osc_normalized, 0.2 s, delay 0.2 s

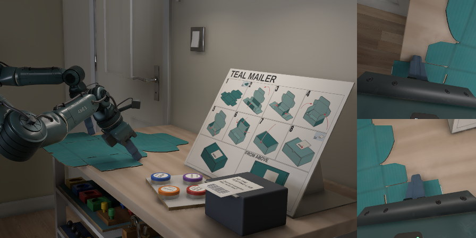R 579 -189 866, 58 0 -81, -1 -100 -1, 0. L 581 190 864, 27 0 -96, 0 -100 0, 0. Base. Camera 43 -1301 1204, 51 84 -18, 86 -52 1

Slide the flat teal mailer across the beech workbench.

[-0.043, 0.017, 0.142, 0.004, -0.038, 0.118, 1.00, 0.010, -0.068, 0.116, 0.020, 0.054, -0.146, 0.99, 0.000, 0.000, 0.000]
